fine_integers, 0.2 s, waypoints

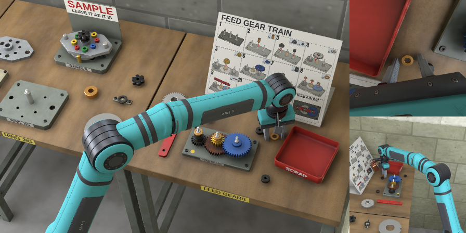R 660 -575 12, 0 0 -100, -51 86 0, 44. Camera -524 -809 1565, 57 29 -77, 36 -93 -8
66007,-57455,1238,-8288,30303,2,4383

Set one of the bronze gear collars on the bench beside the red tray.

66062,-57460,1524,-8276,30299,-13,4383
